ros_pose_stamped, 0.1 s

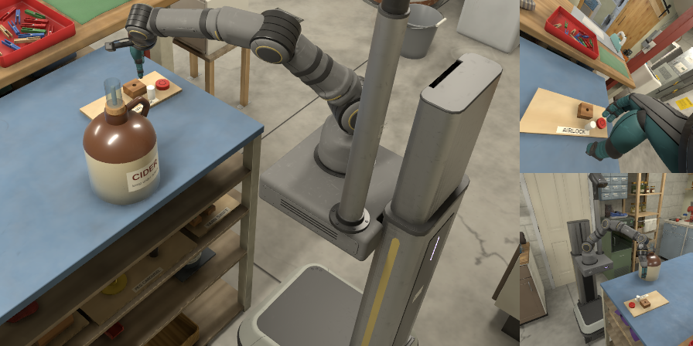R 576 176 167, 0 1 -100, 79 -62 0, 48, tips 13 9 105, 18 69 106, 4 70 105. Base. Camera -471 1034 1099, 43 -57 -70, -77 -64 5
pose: {position: {x: 0.5764, y: 0.1760, z: 0.1671}, orientation: {x: -0.899, y: -0.439, z: -0.003, w: 0.004}}
gripper: {position: 0.0482}
thumb: {thumb_x: 0.0126, thumb_y: 0.0086, thumb_z: 0.1045}
index: {index_x: 0.0177, index_y: 0.0692, index_z: 0.1057}
middle: {middle_x: 0.0036, middle_y: 0.0696, middle_z: 0.1052}
base: {forward: 0.0000, left: 0.0000, turn_left: 0.000}

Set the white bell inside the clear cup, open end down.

pose: {position: {x: 0.5973, y: 0.1478, z: 0.1396}, orientation: {x: -0.938, y: -0.346, z: -0.003, w: 0.003}}
gripper: {position: 0.0487}
thumb: {thumb_x: 0.0128, thumb_y: 0.0087, thumb_z: 0.1045}
index: {index_x: 0.0177, index_y: 0.0702, index_z: 0.1057}
middle: {middle_x: 0.0037, middle_y: 0.0696, middle_z: 0.1052}
base: {forward: 0.0000, left: 0.0001, turn_left: 0.000}
